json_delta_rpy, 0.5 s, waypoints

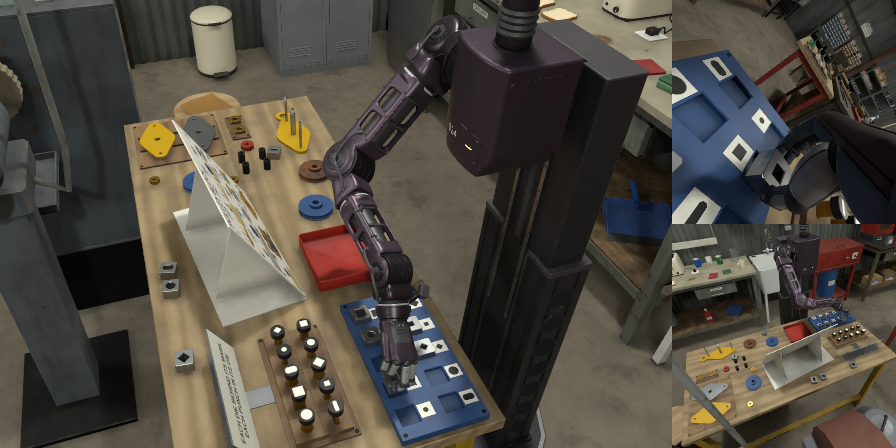R 325 224 868, 23 9 -97, 1 100 9, 30, tips 13 15 104, 20 58 106, 6 58 106, -9 36 47, -18 36 43. Base. Camera 666 850 1843, -25 -72 -65, -94 33 1

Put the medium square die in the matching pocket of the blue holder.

{"arm": {"position": {"x": -0.6, "y": 3.2, "z": -4.8}, "rotation": {"roll": -0.2, "pitch": -0.6, "yaw": 0.0}, "grip": 0.20, "thumb": {"thumb_x": 2.4, "thumb_y": 24.7, "thumb_z": -6.9}, "index": {"index_x": -1.3, "index_y": -12.7, "index_z": -3.4}, "middle": {"middle_x": -0.7, "middle_y": -11.7, "middle_z": -4.0}, "ring": {"ring_x": -0.2, "ring_y": 0.2, "ring_z": 0.0}, "little": {"little_x": 0.3, "little_y": 0.0, "little_z": -0.1}}, "base": {"forward": 0.2, "left": 0.2, "turn_left": 0.0}}
